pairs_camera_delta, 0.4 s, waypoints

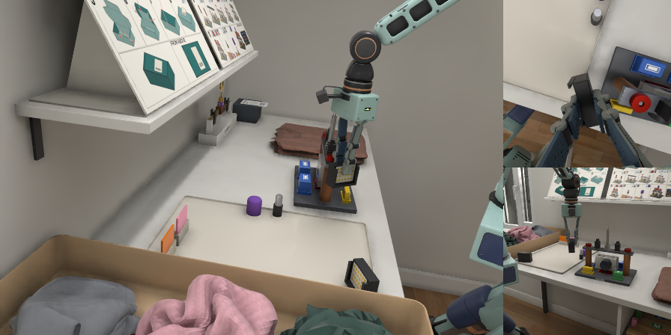R 224 -8 1042, -9 92 39, -43 -38 82, 21. Base. Camera 530, 9 -92 -38

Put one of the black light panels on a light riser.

position x=+6 y=-74 z=+22 rotation rx=+2.2 ry=-22.2 rz=-9.6 grip=-11 | base forward=+0 left=+0 turn_left=+0.0
